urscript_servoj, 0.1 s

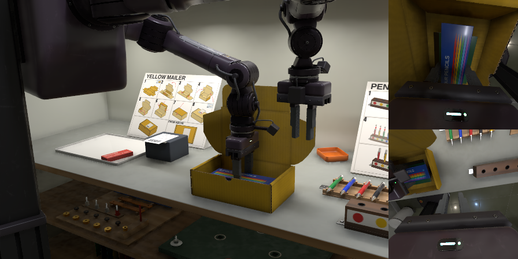R joints 95 47 -102 96 -81 2 123, 498 -239 1012, 0 0 -100, 26 -97 0, 24. L joints 76 -3 -110 60 -67 -2 86, 487 -41 851, 0 0 -100, -93 -36 0, 57. Torso joints 827. Base. Camera -215 -847 1264, 54 80 -25, 82 -57 -5
servoj([1.6500, 0.8246, -1.7776, 1.6748, -1.4161, 0.0339, 2.1546]) # right
rq_move(199) # right
servoj([1.3332, -0.0501, -1.9212, 1.0410, -1.1612, -0.0417, 1.4975]) # left
rq_move(123) # left
set_torso([0.827])
set_base([0.000, 0.000, 0.0000])

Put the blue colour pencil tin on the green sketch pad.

servoj([1.6501, 0.8249, -1.7773, 1.6767, -1.4161, 0.0336, 2.1560]) # right
servoj([1.2983, -0.0630, -1.9393, 0.9997, -1.1272, -0.0532, 1.4761]) # left
rq_move(145) # left
set_base([0.000, 0.000, -0.0001])
